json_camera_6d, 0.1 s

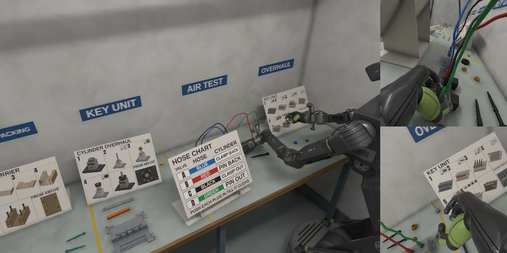R 617 -40 1629, -83 36 43, 21 -50 84, 12, tips 17 28 107, 17 66 108, 6 44 74, -10 40 66, -21 39 60. L 289 144 1635, -65 30 70, 58 -40 71, 1, tips 22 -35 106, 19 -57 107, 7 -45 63, -10 -43 56, -22 -42 51. Base. Camera 1055, -5 -85 -52
{"right": {"position": [0.617, -0.040, 1.629], "rotation": [-0.520, -0.784, -0.339, 0.210, -0.502, 0.839], "gripper": 0.012, "thumb": [0.017, 0.028, 0.107], "index": [0.017, 0.066, 0.108], "middle": [0.006, 0.044, 0.074], "ring": [-0.010, 0.040, 0.066], "little": [-0.021, 0.039, 0.060]}, "left": {"position": [0.289, 0.144, 1.635], "rotation": [-0.487, -0.869, -0.088, 0.580, -0.397, 0.711], "gripper": 0.001, "thumb": [0.022, -0.035, 0.106], "index": [0.019, -0.057, 0.107], "middle": [0.007, -0.045, 0.063], "ring": [-0.010, -0.043, 0.056], "little": [-0.022, -0.042, 0.051]}, "base": [0.000, 0.000, 0.000]}

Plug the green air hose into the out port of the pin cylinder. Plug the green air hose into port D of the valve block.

{"right": {"position": [0.616, -0.040, 1.630], "rotation": [-0.520, -0.785, -0.338, 0.210, -0.501, 0.840], "gripper": 0.012, "thumb": [0.018, 0.028, 0.107], "index": [0.018, 0.066, 0.108], "middle": [0.006, 0.044, 0.074], "ring": [-0.010, 0.040, 0.065], "little": [-0.021, 0.039, 0.060]}, "left": {"position": [0.290, 0.154, 1.640], "rotation": [-0.495, -0.865, -0.079, 0.581, -0.397, 0.710], "gripper": 0.000, "thumb": [0.021, -0.056, 0.092], "index": [0.023, -0.036, 0.093], "middle": [0.007, -0.044, 0.063], "ring": [-0.011, -0.042, 0.056], "little": [-0.021, -0.042, 0.051]}, "base": [0.000, 0.000, 0.000]}
